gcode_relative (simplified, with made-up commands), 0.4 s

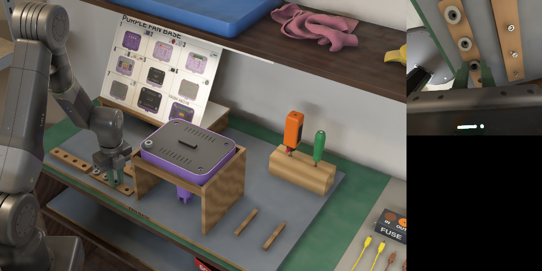R 441 -175 819, 0 0 -100, 65 -76 0, 20. Camera -757 -458 1908, 79 1 -61, 1 -100 -1

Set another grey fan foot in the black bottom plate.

G91 G1 X6.7 Y-15.8 Z55.6 A-1.1 B1.4 C0.0 S9.9
